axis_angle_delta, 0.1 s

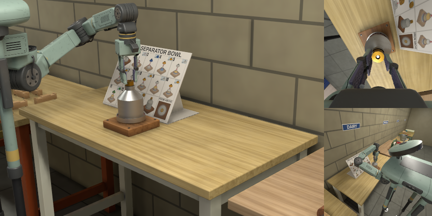R 550 -246 200, 0 0 -100, 97 -24 0, 32. Base. Camera -437 -1725 645, 58 75 -31, 79 -62 -3

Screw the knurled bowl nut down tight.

position: 0.1 0.2 -0.1; rotation: 0.00 0.00 -1.00 28.5; gripper: 2.0
base: 0.0 0.0 0.0
